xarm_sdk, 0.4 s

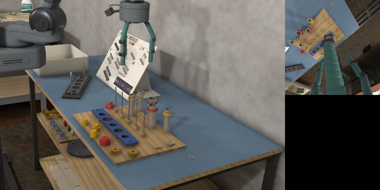R 383 -346 341, 0 0 -100, 0 -100 0, 110. Base. Camera -215 -1425 693, 48 80 -37, 87 -50 5
arm.set_servo_cartesian([382.9, -346.3, 340.7, 179.9, -0.1, 0.0])
arm.set_gripper_position(727)
base.move(0.0, 0.0, 0.0)

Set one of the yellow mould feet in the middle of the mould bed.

arm.set_servo_cartesian([354.4, -280.9, 265.3, 180.1, -0.3, -0.4])
arm.set_gripper_position(343)
base.move(0.0, -0.1, 0.0)
